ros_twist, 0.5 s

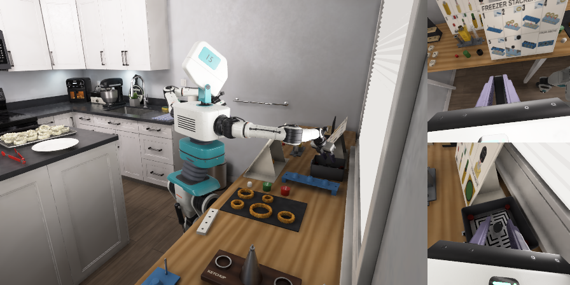R 636 -517 958, 66 -8 -75, -11 -99 1, 46. L 441 149 1110, 30 -57 -77, -91 -41 -5, 25. Base. Camera -883 -1161 1566, 63 71 -32, 75 -66 0

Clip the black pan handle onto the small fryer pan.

right_twist: {linear: {x: -0.047, y: 0.071, z: 0.127}, angular: {x: 0.17, y: 0.14, z: 0.06}}
right_gripper: {position: 0.046}
left_twist: {linear: {x: -0.027, y: -0.105, z: 0.041}, angular: {x: -0.18, y: -0.29, z: -0.63}}
left_gripper: {position: 0.000}
cmd_vel: {linear: {x: 0.000, y: 0.000}, angular: {z: 0.000}}
